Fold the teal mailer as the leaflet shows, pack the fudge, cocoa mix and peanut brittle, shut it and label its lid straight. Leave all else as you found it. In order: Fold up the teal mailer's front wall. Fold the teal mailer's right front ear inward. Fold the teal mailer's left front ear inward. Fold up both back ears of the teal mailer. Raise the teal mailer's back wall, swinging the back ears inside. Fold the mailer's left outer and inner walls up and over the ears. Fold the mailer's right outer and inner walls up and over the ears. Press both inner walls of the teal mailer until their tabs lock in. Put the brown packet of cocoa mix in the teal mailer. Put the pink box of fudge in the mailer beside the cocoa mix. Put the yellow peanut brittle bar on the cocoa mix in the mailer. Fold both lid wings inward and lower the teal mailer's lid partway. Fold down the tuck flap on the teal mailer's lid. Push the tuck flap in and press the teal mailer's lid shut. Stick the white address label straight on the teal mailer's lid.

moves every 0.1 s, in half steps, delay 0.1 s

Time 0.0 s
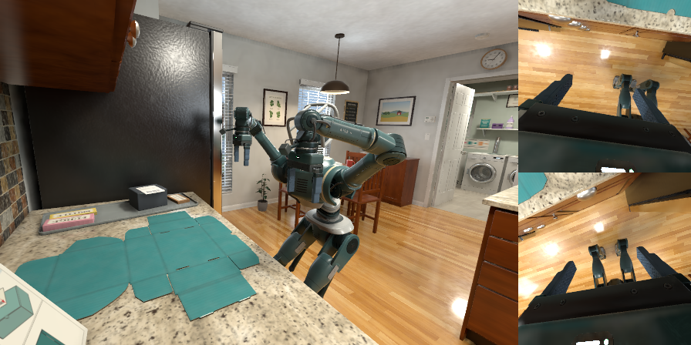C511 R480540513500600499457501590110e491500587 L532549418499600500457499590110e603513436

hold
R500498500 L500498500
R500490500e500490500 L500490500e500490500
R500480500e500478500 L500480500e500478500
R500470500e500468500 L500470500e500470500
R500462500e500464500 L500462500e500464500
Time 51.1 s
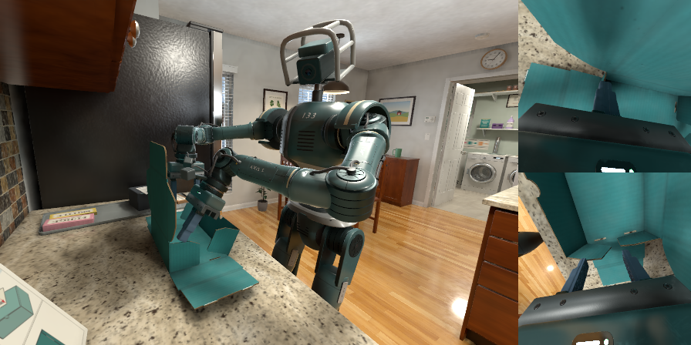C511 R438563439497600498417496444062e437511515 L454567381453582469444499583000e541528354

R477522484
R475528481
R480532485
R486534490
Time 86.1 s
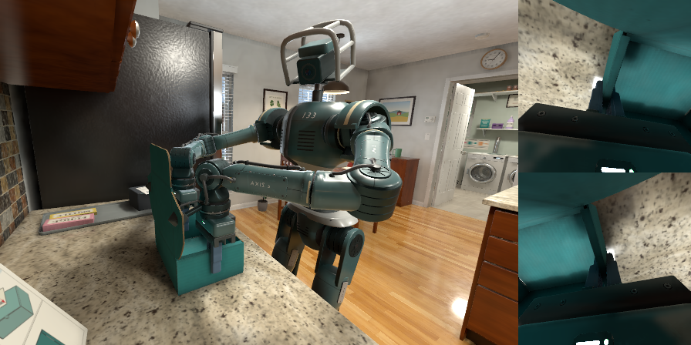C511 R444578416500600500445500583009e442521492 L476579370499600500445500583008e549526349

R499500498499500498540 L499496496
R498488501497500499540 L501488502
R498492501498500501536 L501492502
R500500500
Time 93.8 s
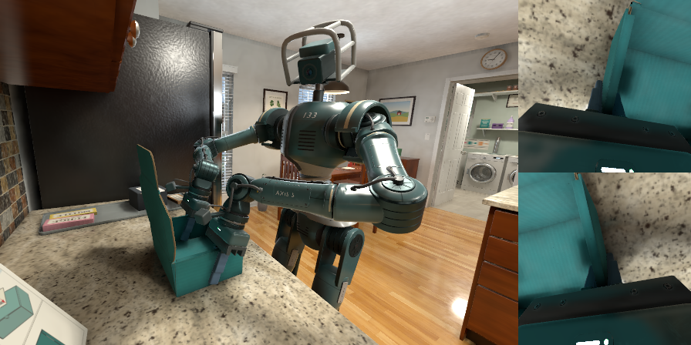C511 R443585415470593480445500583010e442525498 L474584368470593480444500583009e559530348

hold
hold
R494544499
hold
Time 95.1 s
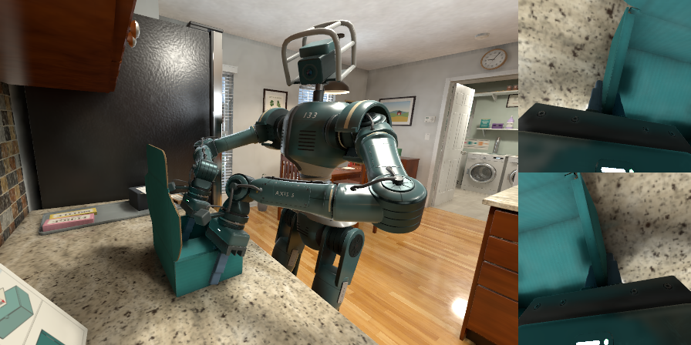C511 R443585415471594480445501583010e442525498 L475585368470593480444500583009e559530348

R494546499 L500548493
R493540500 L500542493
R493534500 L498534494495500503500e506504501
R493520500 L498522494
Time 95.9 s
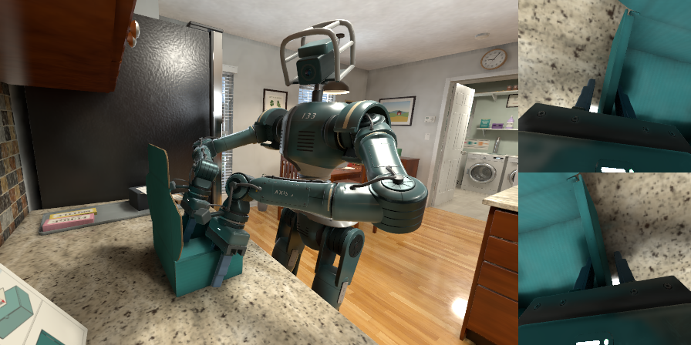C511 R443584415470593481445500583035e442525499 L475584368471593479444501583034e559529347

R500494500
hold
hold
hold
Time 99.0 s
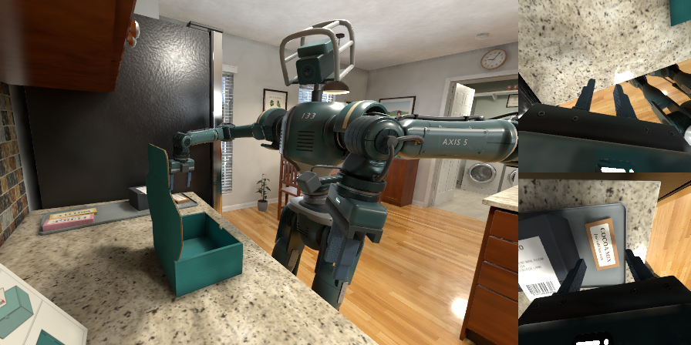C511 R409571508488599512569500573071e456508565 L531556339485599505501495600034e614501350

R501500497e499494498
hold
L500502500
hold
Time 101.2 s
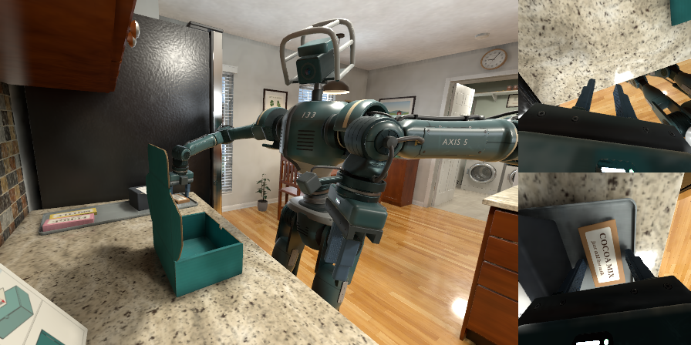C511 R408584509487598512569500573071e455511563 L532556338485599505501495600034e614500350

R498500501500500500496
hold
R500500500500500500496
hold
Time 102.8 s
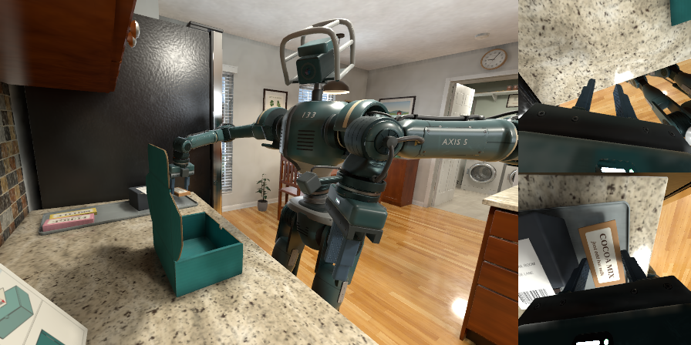C511 R412572505487598512566500575057e456508564 L532556338485599505501495600034e614501350

R560458432499482498500e480494478
R561462426499480498500
R557466424500476500500
R548476418502472499500
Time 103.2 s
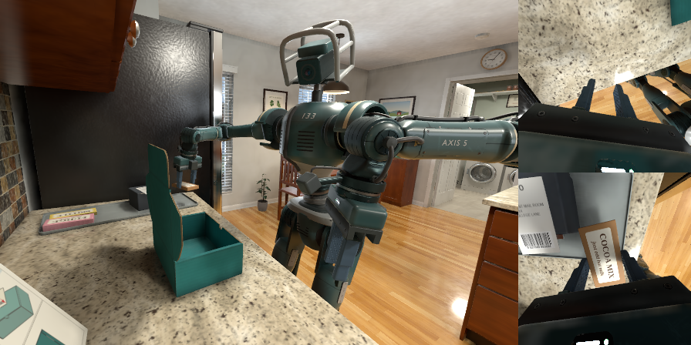C511 R425562490485598509555501584057e450508557 L531556338485599505501495600034e614501350

R539484415500468500500
R534490411500466500500
R531492411499464498500
R528494410499464498500
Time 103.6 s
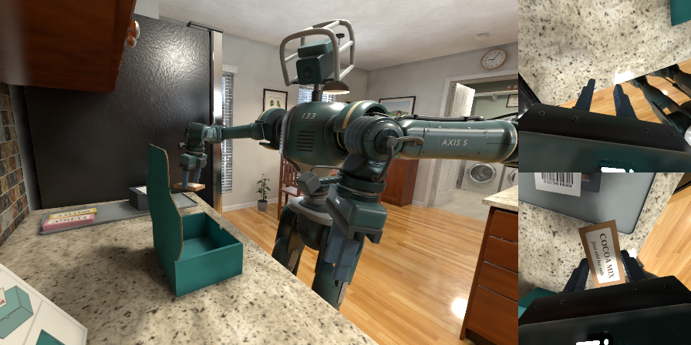C511 R432559473484598506535500594057e444511545 L531556338485599505501495600034e614501350

R528494410498464501500e476500419
R530494409498464501500
R530492409500464500500
R529494412500462500500
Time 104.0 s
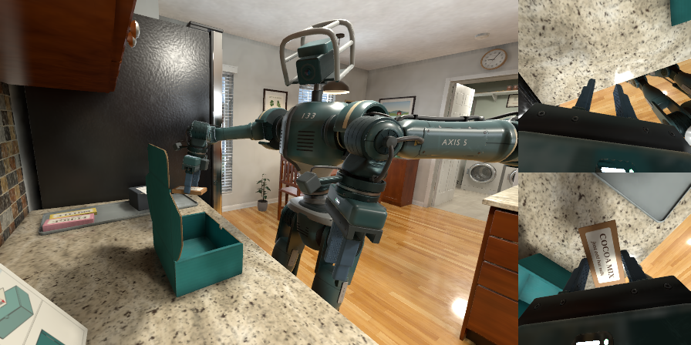C511 R440558451483598501505500600057e438512522 L532556338485599505501495600034e614501350

R528494410497464499500
R531494408497468499500
R533496407500468500500
R535502406500472500500e512492412
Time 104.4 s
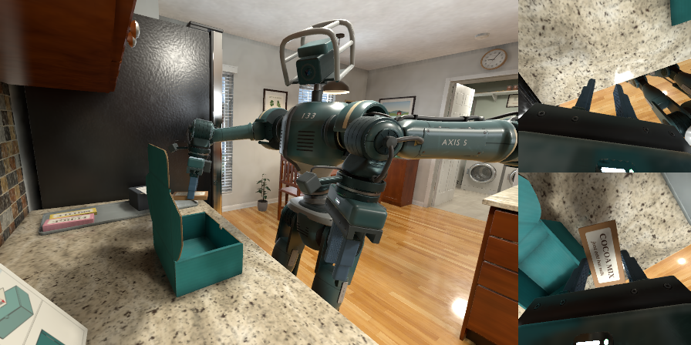C511 R447556431483599496478500598057e438512503 L531556338485599505501495600034e614501350

R538506403498478501500
R537506402498480501500
R537506402500480500500
R537506402498480501500
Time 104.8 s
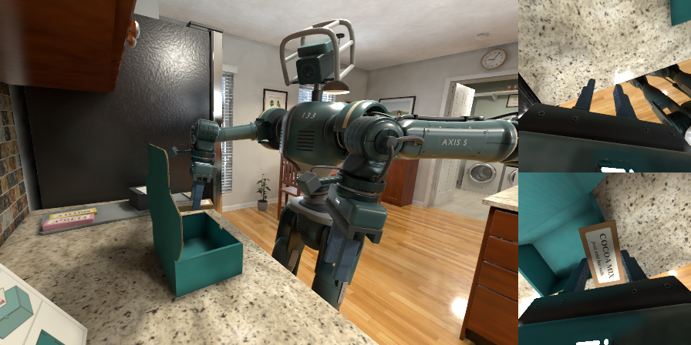C511 R455558409484599494461499592057e444511482 L531556338485599505501495600034e614501350

R539506401497478499500
R539506401497480499500
R534506409498482501500
R522502444498488501500
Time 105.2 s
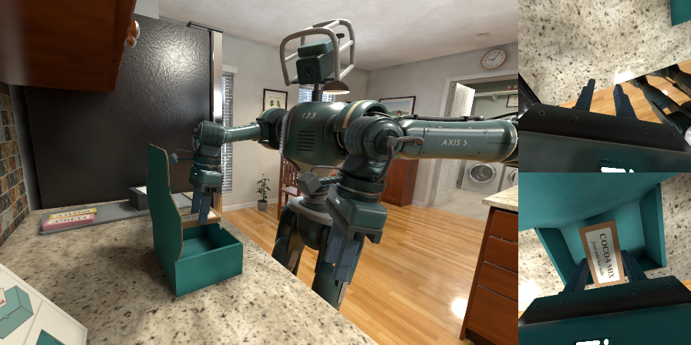C511 R464559387486599491447500585057e456511463 L531556338485599505501495600034e614501350

R506500481e510490486
hold
hold
hold
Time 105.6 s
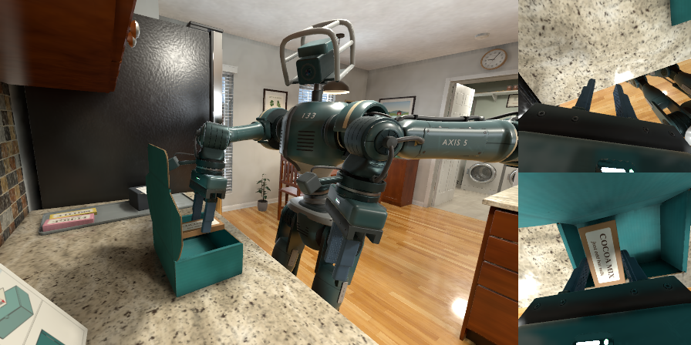C511 R465559383486598490444500583057e457510462 L531556339485599505501495600034e614501350

hold
R497536499
R494570499
R494578499
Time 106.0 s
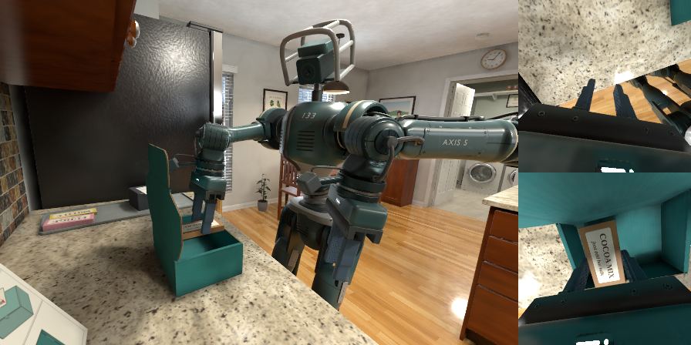C511 R465565383486598490444500583057e458514462 L532556338485599505501495600034e614501350

R496572498
R499558498
R500544500
R498536501
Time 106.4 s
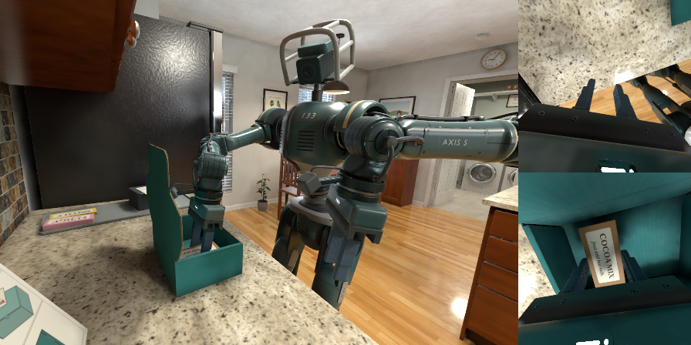C511 R464579382486598490444500583057e460521462 L532556338485599505501495600034e614501350

R500532500
R500518500
hold
R500504500
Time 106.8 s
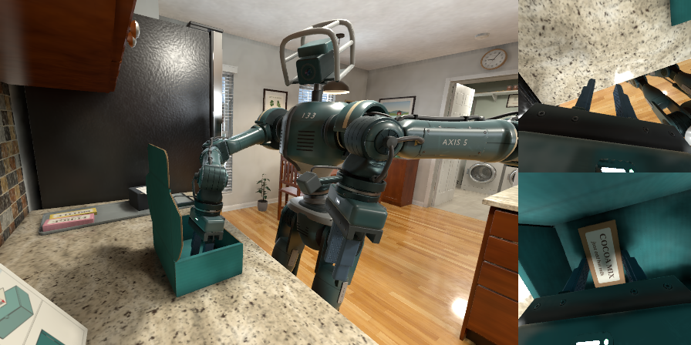C511 R464584382485598490444500583057e461523462 L532556338485599505501495600034e614501350

hold
R500504500500500500511
R500502500
R500494500
R500464500e492478498
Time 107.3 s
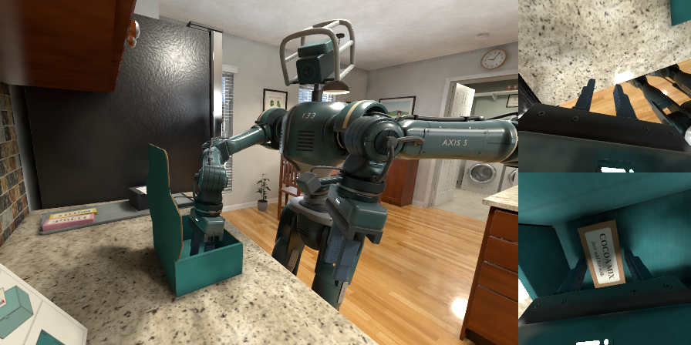C511 R464584382486598490444500583068e460523462 L531556338485599505501495600034e614501350

R499434503e484460501
R500414507
R500406510
R495414525500502500500
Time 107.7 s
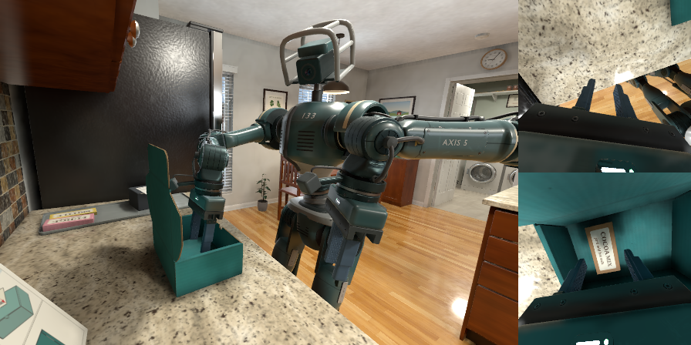C511 R464569383485598490444500583068e458516463 L531556338485599505501495600034e614501350

R487428545499504503500
R479450568499506503500
R472468587498510504500
R470480598498514504500e451494587
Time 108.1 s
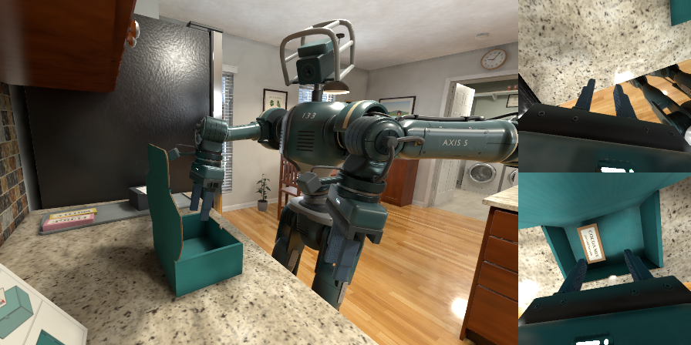C511 R461555395483598489447500585068e450510471 L532556338485599505501495600034e614501350

R470484601499516503500e456488591
R470490601501518504500e465496590
R471494602501520504500e471502592
R472496604501522502500
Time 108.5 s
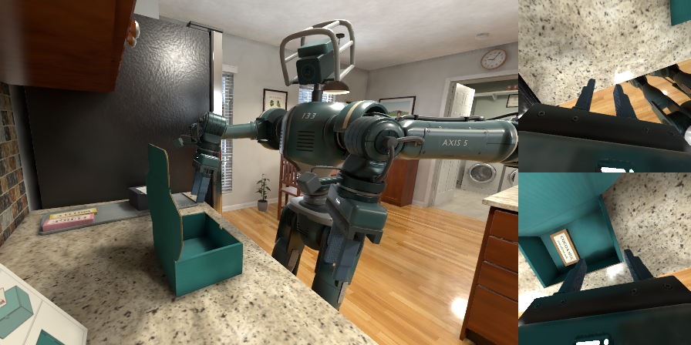C511 R453551420478597490460500592068e439508495 L531556338485599505501495600034e614501350

R472498604501524502500 L500500500
R472498604499524503500
R472496604499524503500
R472496604501524502500
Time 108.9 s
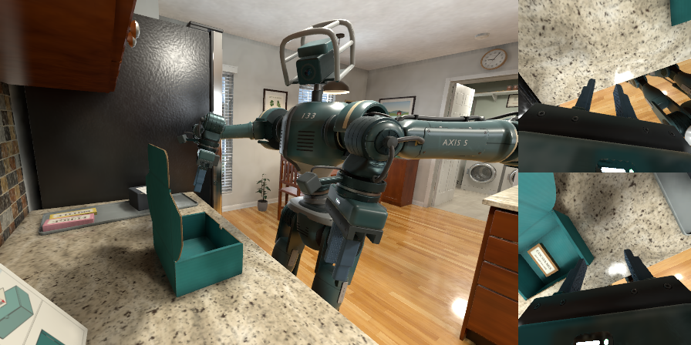C511 R447550443474596493477501597068e437509517 L531556338485599505501495600034e614501350

R475498595501522502500e510492593
R485500559501514502500e508488558
R495500521e504496519
hold
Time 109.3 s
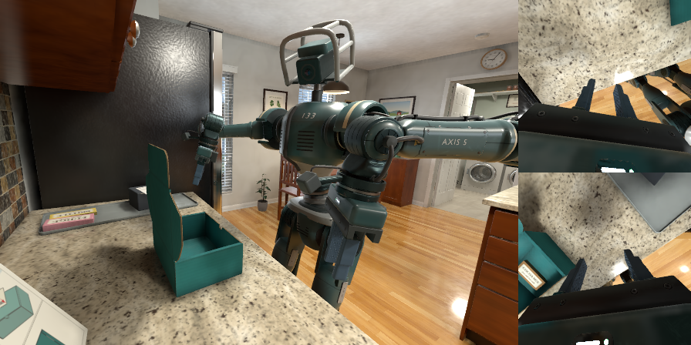C511 R444550456472596496487500599068e439507530 L532556338485599505501495600034e614501350

hold
hold
hold
B500499503
B500498513
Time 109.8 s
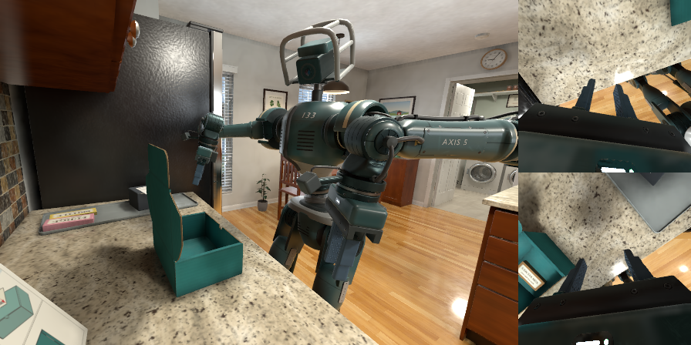C511 R443550456473596496487500599068e439508530 L531556338485599505501495600034e614501350

B499496526
B499493540
B499491551
R500500500 B499489560
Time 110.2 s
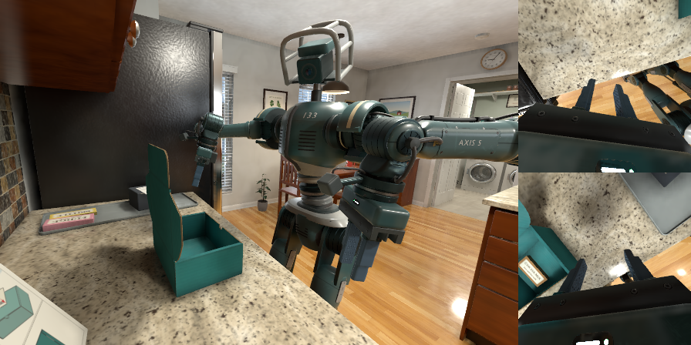C511 R445550447473596494478500597068e431508518 L543556339485599504491495599034e627501360

B499488567
B499487571
B499487572
B499487572
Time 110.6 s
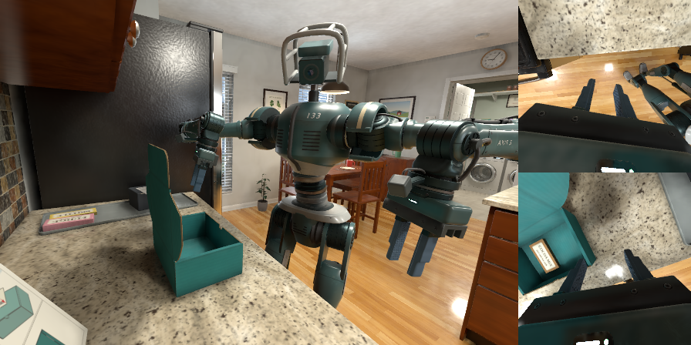C511 R449550432475596489461500592068e424508502 L565556343484599501473495596034e641501376

B499488568
B499490560
B499491550
B499493540
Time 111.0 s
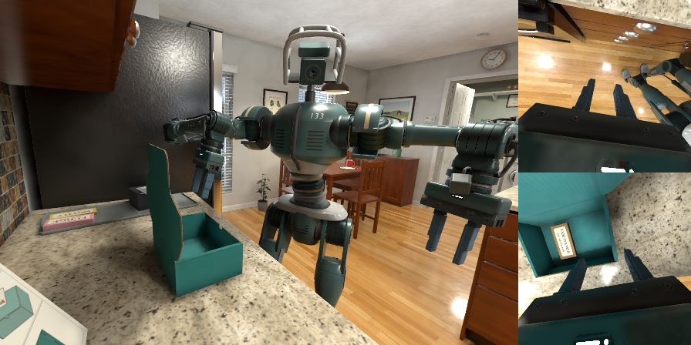C511 R458550414478596484441500581068e417508474 L591556353484599497452495588034e659501405

B499495527
B500498514
hold
hold
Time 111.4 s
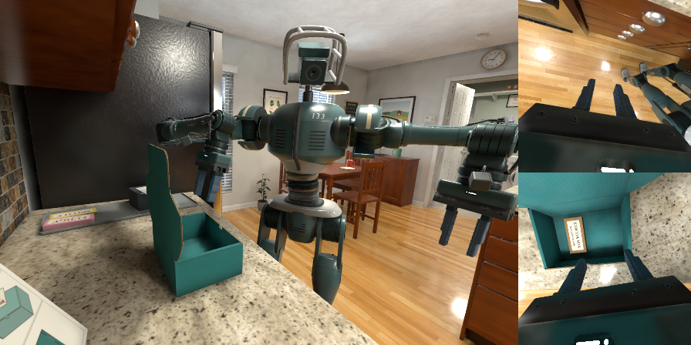C511 R461550409479596482435500576068e417508468 L599556358485599496446495584034e662501412

hold
hold
R470500538500504500500
R437500575498508501500
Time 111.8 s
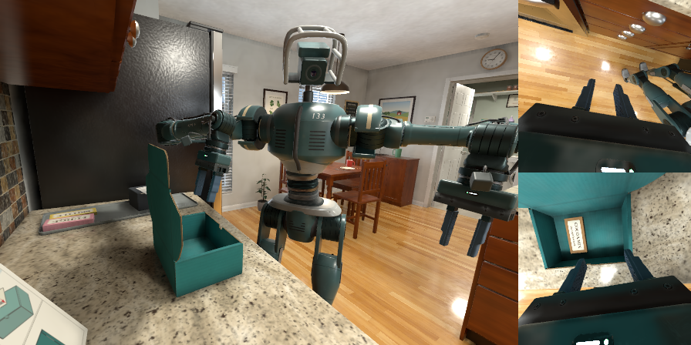C511 R461550409479596482435500576068e415507472 L599556358485599496446495584034e662501412

R426502590498510501500
R426502587501510502500
R425502578501510502500
R419504573
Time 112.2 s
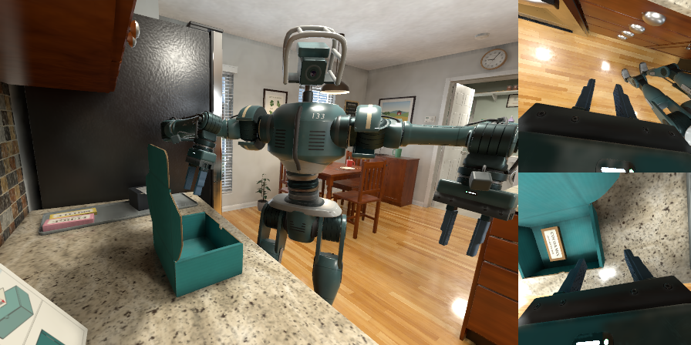C511 R446550426477596483441500580068e412506494 L599556358485599496446495584034e662501412

R412508563500504500500
R404512551
R400512545
R396514540
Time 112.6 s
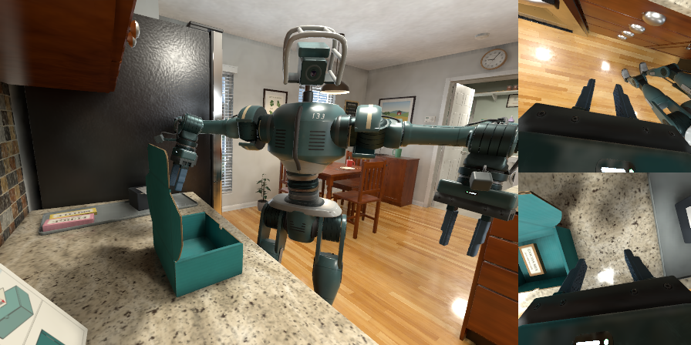C511 R427552440476596483444501583068e416501521 L599556358485599496446495584034e662501412

R396516525
R393518510501502502500
R392522499
R391524493
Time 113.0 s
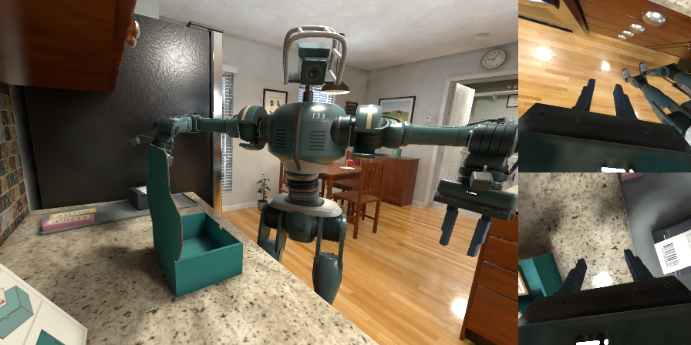C511 R400556446476596484444500583068e419498530 L599556358485599496446495584034e662501412

R391522490
R390522488
R391522485500502500500
R395524485
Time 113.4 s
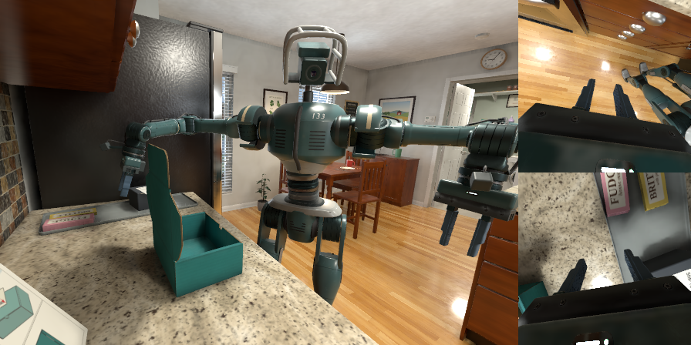C511 R379560445476596484444500583068e417500525 L599556358485599496446495584034e662501412

R402526480
R411526476e482514435
R418526472e487516424
R425520472
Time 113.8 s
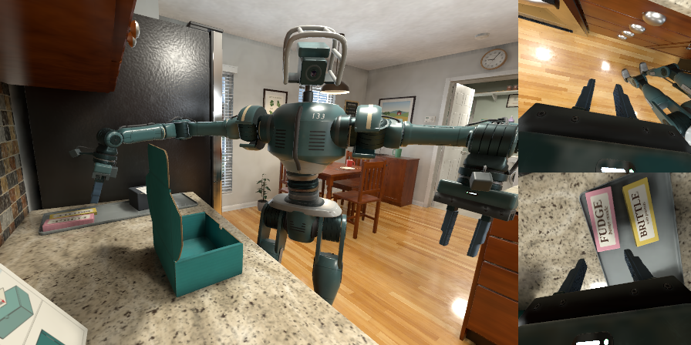C511 R357566442477596484445501583068e413505511 L599556358485599496446495584034e662501412

R459518482
hold
R501500494
hold
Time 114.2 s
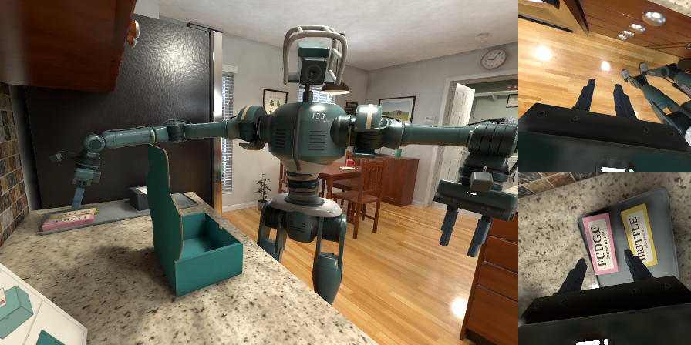C511 R346569438477596484445500583068e412508501 L599556358485599496446495584034e662501412

R499504496
R495522489501502502500
R490540485
R491544484500502500500
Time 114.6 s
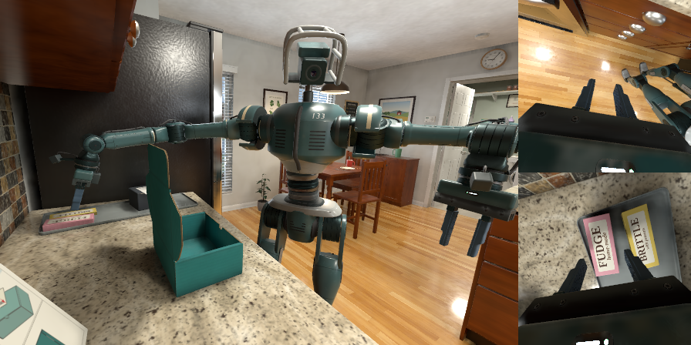C511 R346572437475596484446500584068e412510497 L599556358485599496446495584034e662501412

R492538488
R494532495
R496528498
R499516498
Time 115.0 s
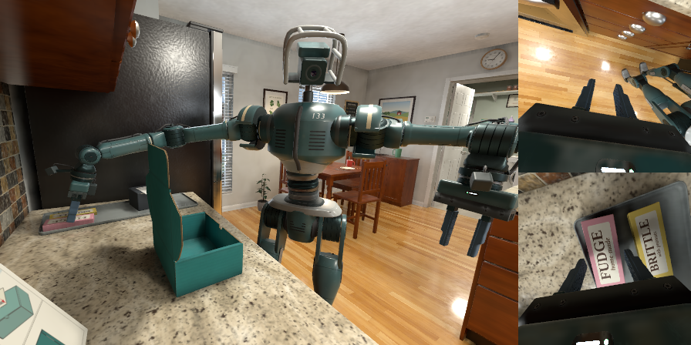C511 R344580435475596485446500584068e412512493 L599556358485599496446495584034e662501412

hold
hold
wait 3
R498500501
hold
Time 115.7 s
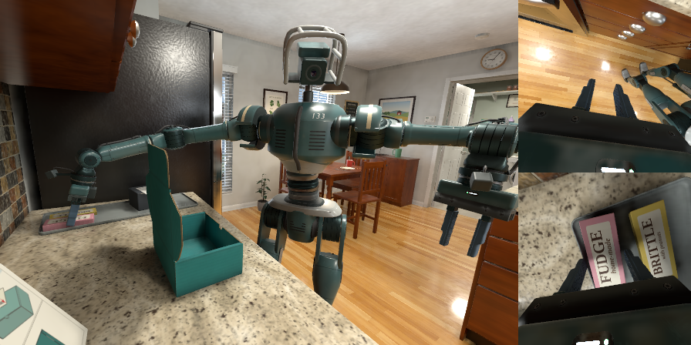C511 R344582435475596485446500584068e412513492 L599556358485599496446495584034e662501412

hold
hold
R500500500500500500495
hold
R500500500500500500495
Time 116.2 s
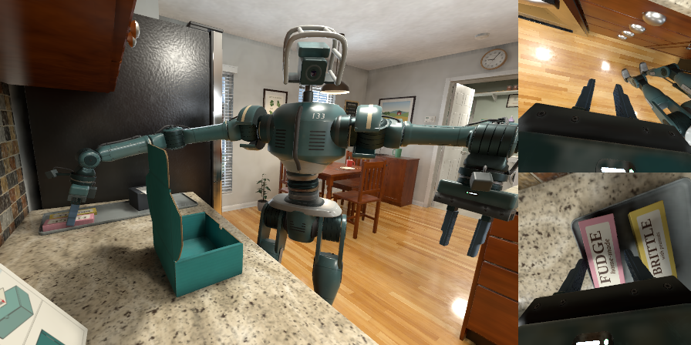C511 R344582435475596485446500584063e412513492 L599556358485599496446495584034e662501412

R500500500500500500495
R500500500500500500495
R500500500500500500495
R500500500500500500495
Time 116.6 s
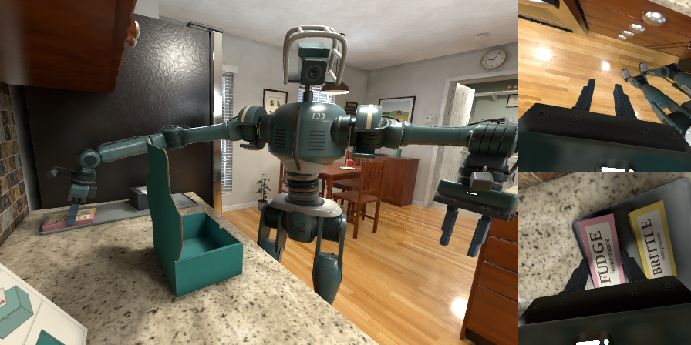C511 R344582435475596485446500584056e412513492 L599556358485599496446495584034e662501412

hold
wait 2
R508468504
R519438506
R541432513
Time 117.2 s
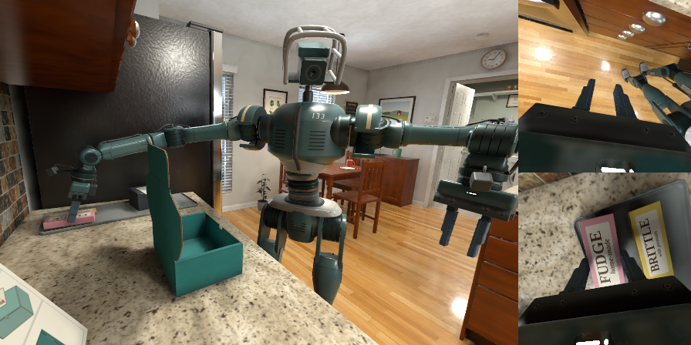C511 R345576436475596485446500584056e412510497 L599556358485599496446495584034e662501412

R565440521500498500500
R581448527500496500500
R592454529499496498500
R602462525
